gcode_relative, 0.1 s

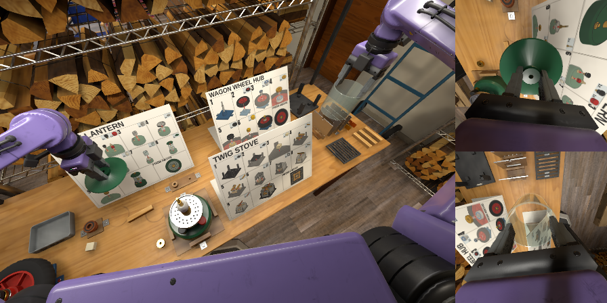R 540 -481 359, 0 0 -100, -92 -40 0, 72. L 422 351 222, -1 0 -100, 99 12 -1, 34. Base. Camera 120 -11 714, 54 -8 -84, -15 -99 0

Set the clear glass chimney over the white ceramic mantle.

T1 G91 G1 X-4.9 Y17.2 Z11.3 A0.0 B0.0 C0.0 S78.2
T2 G91 G1 X0.0 Y0.0 Z0.0 A0.0 B0.0 C0.0 S0.0
